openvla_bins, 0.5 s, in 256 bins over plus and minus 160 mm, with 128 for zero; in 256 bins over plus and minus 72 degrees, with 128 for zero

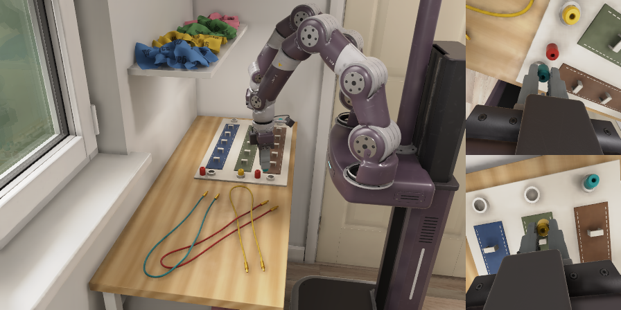R 108 -167 1732, 7 63 77, 99 8 -15, 18. L 104 27 1366, 6 89 46, -10 -45 89, 18. Base. Camera 713, 0 -89 -46

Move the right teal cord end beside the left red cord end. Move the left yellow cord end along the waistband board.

124 123 169 133 129 127 1 140 136 131 129 129 127 0 128 128 128
